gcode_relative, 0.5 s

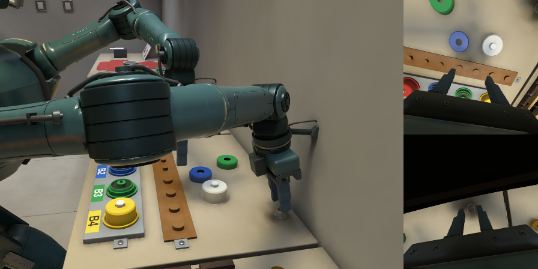R 599 -180 39, 24 0 -97, 0 -100 0, 28. L 416 -45 96, -1 0 -100, 0 -100 0, 69. Base. Camera 323 -681 391, 21 91 -37, 98 -21 2

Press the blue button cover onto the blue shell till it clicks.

T2 G91 G1 X54.8 Y43.5 Z-50.3
